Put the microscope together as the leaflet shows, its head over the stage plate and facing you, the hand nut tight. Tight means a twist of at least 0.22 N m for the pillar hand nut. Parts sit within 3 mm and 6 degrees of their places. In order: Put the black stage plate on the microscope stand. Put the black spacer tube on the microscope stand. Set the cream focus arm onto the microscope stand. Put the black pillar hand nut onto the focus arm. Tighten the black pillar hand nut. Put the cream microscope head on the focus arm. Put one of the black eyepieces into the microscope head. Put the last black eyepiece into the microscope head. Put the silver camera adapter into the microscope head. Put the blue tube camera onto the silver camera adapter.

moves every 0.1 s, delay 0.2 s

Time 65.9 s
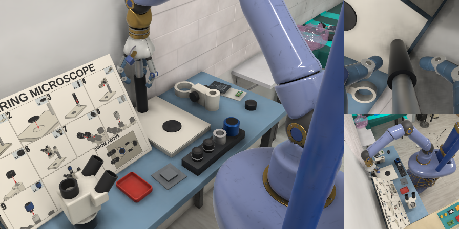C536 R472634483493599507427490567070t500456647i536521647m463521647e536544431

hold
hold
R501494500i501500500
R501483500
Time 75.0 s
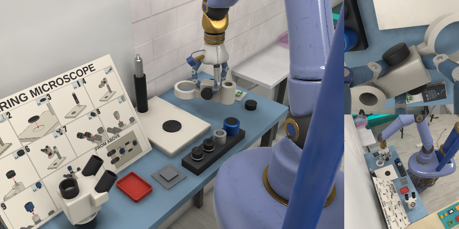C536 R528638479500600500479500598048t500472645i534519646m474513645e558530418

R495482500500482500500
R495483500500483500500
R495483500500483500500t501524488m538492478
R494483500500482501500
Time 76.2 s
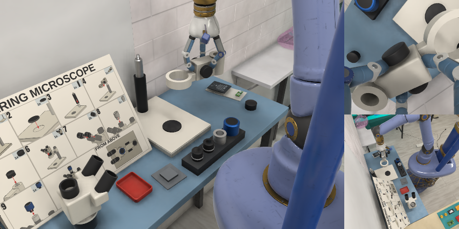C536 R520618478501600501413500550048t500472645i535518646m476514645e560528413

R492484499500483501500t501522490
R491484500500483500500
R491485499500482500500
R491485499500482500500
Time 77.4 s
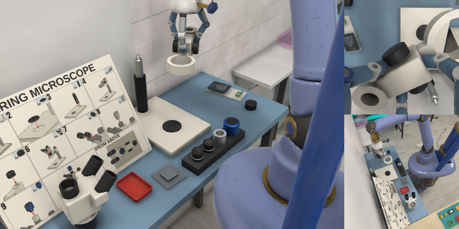C536 R508600477500600501405501468048t500472645i535518646m476514645e559528414

R487488499500483500500t502521491
R487488498500482500500t502521491
R487489498500482500500t502521491
R486491499500482501500t502520491
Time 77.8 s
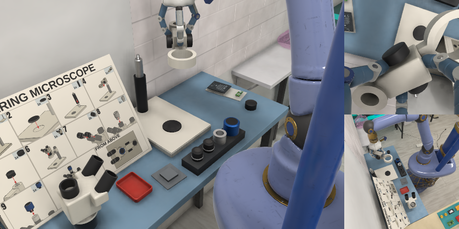C536 R502595477500600502417501444048t500472645i535518646m476514645e558529417

R486492499500482501500t502520491
R486492499500482500500t502520491
R485493498500482500500t502520491
R484496498501483500500t502520491
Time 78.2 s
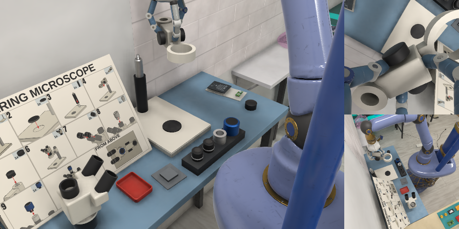C536 R495591476500600502439501421048t500472645i535518646m476514645e554532421

R484498499501483500500t502520491i454477472
R483500498500482500500t502520491m536494480
R483505498500482500500t502520491
R485510498500485500500t502520491
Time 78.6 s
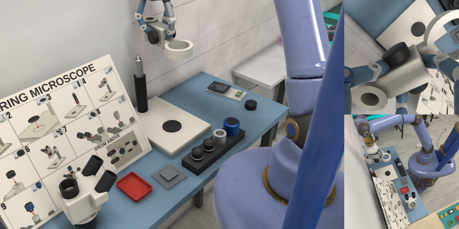C536 R489591476500600502460502408048t500472645i535519646m476514645e552534423

R489514498500490500500t502520491
R493513498500495501500t502520491i453478471
R498505499500498501500t502520491
Rt502520491
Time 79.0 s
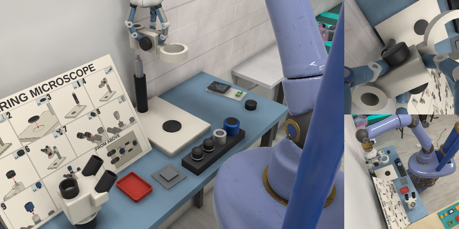C536 R482596475500600502481502402048t500472645i535519646m476514645e548536427

Rt502520491
Rt502520491
R500502499501502500500t502520491
R500511500501504500500t502520491
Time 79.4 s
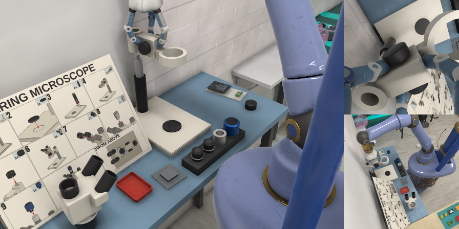C536 R482598475499600502483502401048t500472645i535519646m476514645e549537427

R500516500501505501500t502520491
R500516500t502520491
R501513499t502520491
R501512499t502520491
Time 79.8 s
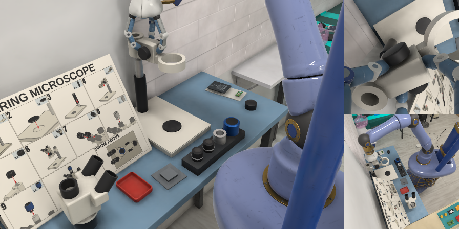C536 R481603475499600503478503402048t500472645i535519646m476514645e549536427

R501508500t502520491
R500503500t502520491
Rt502520491
Rt502519491
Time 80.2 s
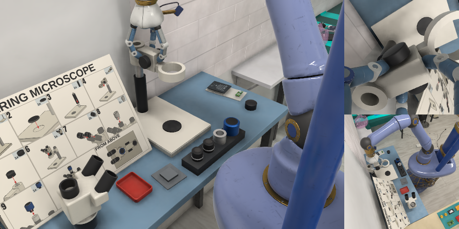C536 R481609475499600503478503403048t500472645i535519646m476514645e549537427

Rt502519492
R500502500t502519492
R500511500t502519492
R500518500t502519492
R500519499t502519492
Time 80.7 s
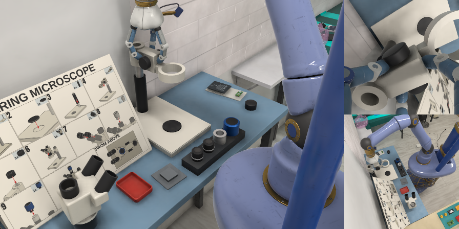C536 R481610475499600503478503403048t500472645i535519646m476514645e549537427

R500516499t502519492i453478471
R500512500t502519492
R500506500t502519492
R500501500t502519492
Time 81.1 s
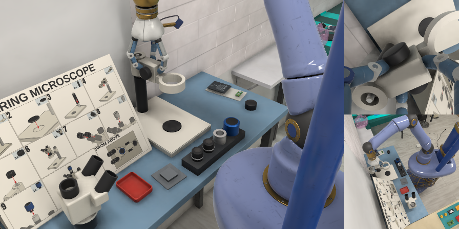C536 R481618475499600503478503403048t500472645i535519646m476514645e549538429

Rt502519492
Rt502519492
Rt502519492
R500501500t501510496i473487490m520494491
Rt500501500i499500500m501500500
Rt500499500i501500500m499501500
Rt500498500i501500500m499501500
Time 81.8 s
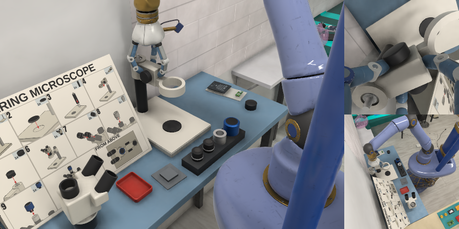C536 R481620475498600504478503403049t500472645i535520646m475514645e548538429

Rt500498500i501500500m498501500
Rt500497500i501501500m498501500
Rt500488501i506504500m489506501
Rt500481501i510507500m485509501
Rt500486501i507504500m488506500
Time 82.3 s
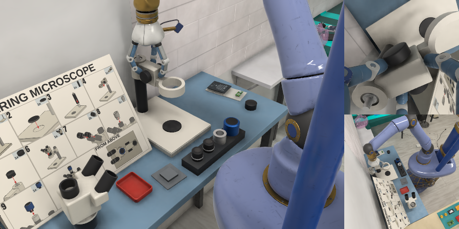C536 R481621475498600503478503403056t500468645i538521647m472516646e548538430

Rt500494501i502501500m494503500
Ri498499500
Rt500501500i496498500
R500494500i496498500
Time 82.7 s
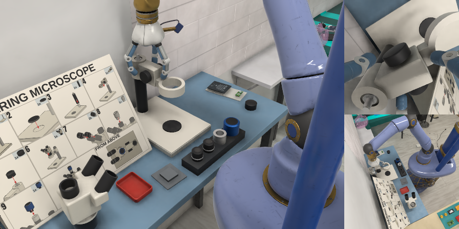C536 R481621475498600503478503403082t500452647i545526647m459523647e548538430

R500483500
R503475500
R507472501
R518477504500501501500
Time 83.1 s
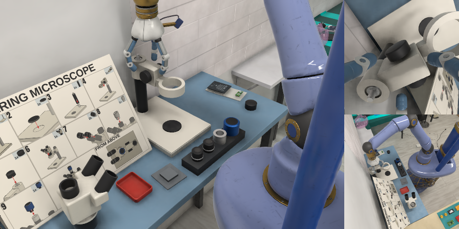C536 R481616475498600504478503403079t500453646i541524647m459523647e549538429

R534488507499502502500
R546500509498503503500
R550509510498503504500
R549514510499503504500
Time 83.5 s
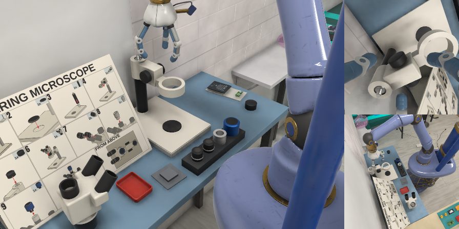C536 R495609478495600503475501403078t500453646i541524647m459523647e558532423

R549517510499503503500
R548520509498503503500
R547523509498504503500
R545524509499504503500
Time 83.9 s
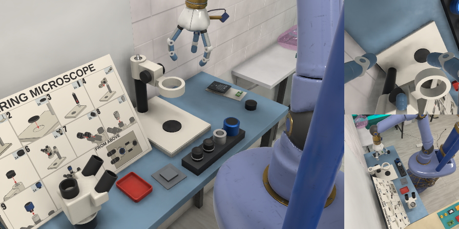C536 R517616483489599501471497404078t500453646i541524647m459523647e567529418

R544525508499503503500
R545527508499503502500
R543529508499503501500
R541530508499502502500e521509514
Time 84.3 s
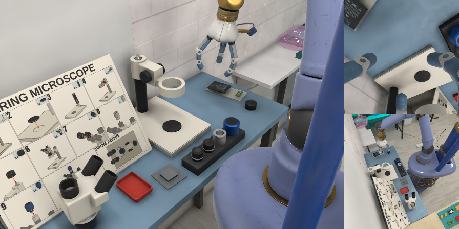C536 R534626486485599499467494406078t500453646i541524647m459523647e572529419

R541532507499502502500e523511515
R540534507499503501500e521512516
R535535506500503501500e520514517
R527533504
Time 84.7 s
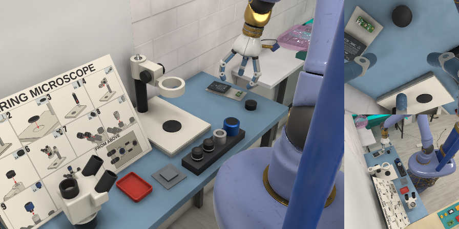C536 R555642490482598498463491408078t500453646i541524647m459523647e583535427

R517527502500501500500
R508517501
hold
hold
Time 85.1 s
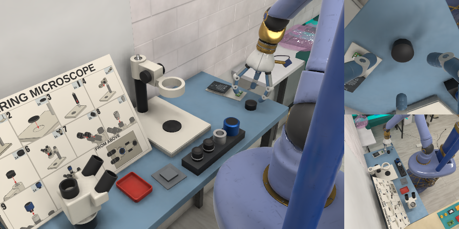C536 R563654492481598497461490408078t500453646i541524647m459523647e589539432

hold
hold
R501506500t500506500i495497500m505497500
R503512499t500511500i490494500m510495500
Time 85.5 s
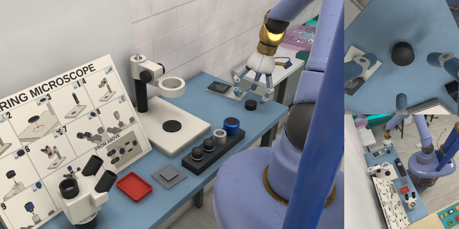C536 R563655492481598498461490408078t500453646i541524647m459523647e589540433

R504517499500499500500t500501500i498499500m502499500
R503520500t500510498i487493497m513493497
R501517500t500503500i498499500m502499500
R500512500t500504500i497498500m503498500
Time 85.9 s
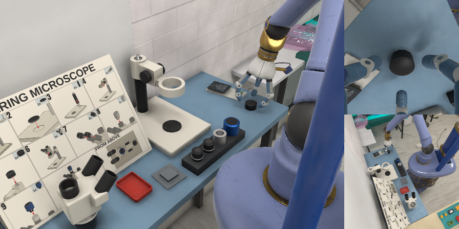C536 R565661491481598497462490408065t500459647i535520647m465520647e590542435

Rt500508498i489493497m511494497
R500501500t500520494i475485490m525485490
Rt500521493i474485488m526485488
Rt500492503i510506504m490506504
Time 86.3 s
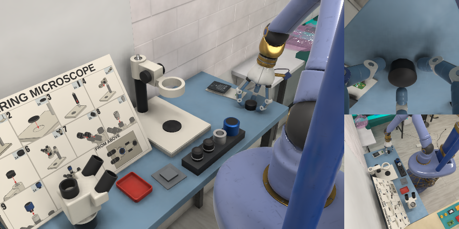C536 R565665491481598498462490408035t500473644i521512643m479512643e591545438

Rt500490503i512508504m487508504
Rt500489503i514509504m486509504
Rt500496501i506504501m494503501
R501501500t500504500i495497500m505497500
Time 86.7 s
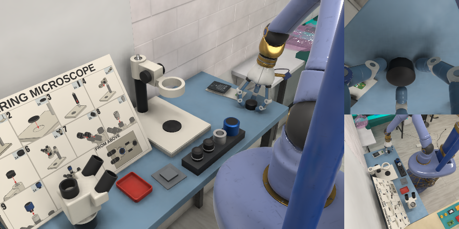C536 R565665491481598498462491408054t500466647i530518647m469518647e591545438

R502501501t500511500i489494500m512493500
R503501502t500509499i491494499m510494499
Rt500516494i480488491m520489491
Rt500526487i469482480m531482480
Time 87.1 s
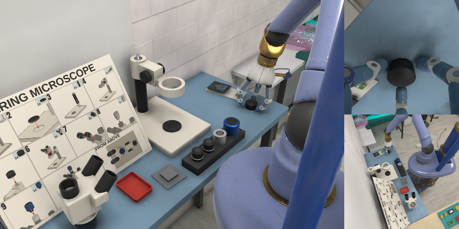C536 R565665492481598498462491408039t500473647i523514647m476514647e591545438

R500499500t500520492i476486487m524487487
Rt500522490i473484484m526486485
Rt500518492i477486487m522488489
R500497500t500514494i481488490m517491492
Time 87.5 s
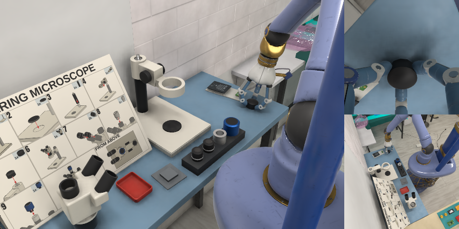C536 R566665492481598498462490408032t500477645i521513645m480511645e591545439

R498488500i482488491m517491493
R493477500500499500500t500514495m517491493
R483467499500497500500
R473462499500495500500t500514494
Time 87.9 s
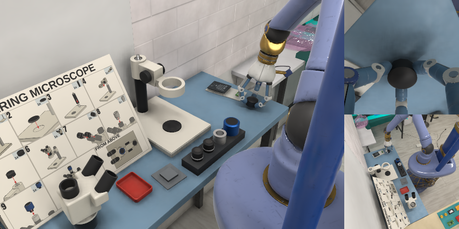C536 R565661492481598498462491408032t500476645i521513646m479512645e591544437

R467462498500494500500t500516493i481488490m518491491
R464465498500494500500i480488490m519490491
R462466498500494500500
R461467498499494501500m518491491
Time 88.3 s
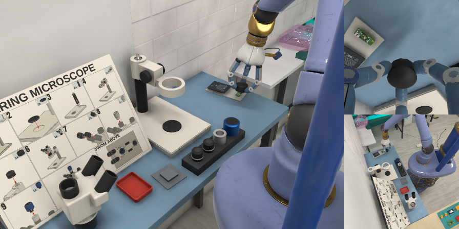C536 R551643491482598497470492405032t500476646i521512646m479512645e583536429

R460468497499494501500t500515493i481488490
R459469497500494501500m517491492
R459470497500494500500
R459471497500495500500
